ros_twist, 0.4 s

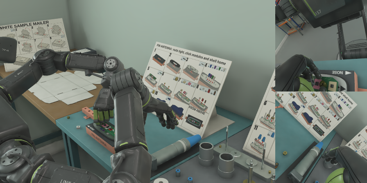R 410 -274 152, 0 1 -100, 98 18 1, 96, tips 15 -12 123, 21 106 124, 4 106 125, -13 107 122, -28 104 102. L 409 34 54, -3 2 -100, 82 58 -1, 8, tips 18 -30 107, 18 -64 108, 7 -43 69, -10 -40 61, -22 -41 54. Base. Camera -93 -928 641, 53 75 -40, 80 -59 -6

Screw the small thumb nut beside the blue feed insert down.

right_twist: {linear: {x: 0.000, y: 0.000, z: 0.000}, angular: {x: 0.00, y: 0.00, z: 0.00}}
right_gripper: {position: 0.096}
right_thumb: {thumb_x: 0.000, thumb_y: 0.000, thumb_z: 0.000}
right_index: {index_x: 0.000, index_y: 0.000, index_z: 0.000}
right_middle: {middle_x: 0.000, middle_y: 0.000, middle_z: 0.000}
right_ring: {ring_x: 0.000, ring_y: 0.000, ring_z: 0.000}
right_little: {little_x: 0.000, little_y: 0.000, little_z: 0.000}
left_twist: {linear: {x: 0.007, y: 0.003, z: 0.001}, angular: {x: 0.06, y: -0.02, z: 1.93}}
left_gripper: {position: 0.007}
left_thumb: {thumb_x: 0.000, thumb_y: 0.000, thumb_z: 0.000}
left_index: {index_x: 0.000, index_y: 0.000, index_z: 0.000}
left_middle: {middle_x: 0.000, middle_y: -0.002, middle_z: 0.006}
left_ring: {ring_x: 0.000, ring_y: 0.000, ring_z: 0.004}
left_little: {little_x: 0.002, little_y: 0.006, little_z: 0.009}
cmd_vel: {linear: {x: 0.000, y: 0.000}, angular: {z: 0.000}}
